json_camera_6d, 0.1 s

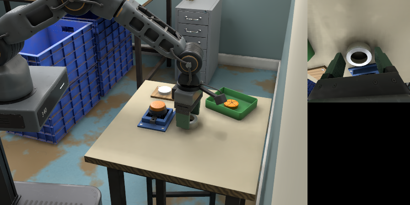R 102 42 1084, 2 86 52, -44 47 -77, 72. Base. Camera 623, -2 -86 -52
{"arm": {"position": [0.102, 0.042, 1.084], "rotation": [0.899, 0.213, -0.382, -0.437, 0.469, -0.767], "gripper": 0.072}, "base": [0.000, 0.000, 0.000]}

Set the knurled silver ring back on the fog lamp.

{"arm": {"position": [0.103, 0.051, 1.089], "rotation": [0.899, 0.210, -0.384, -0.437, 0.470, -0.767], "gripper": 0.071}, "base": [0.000, 0.000, 0.000]}
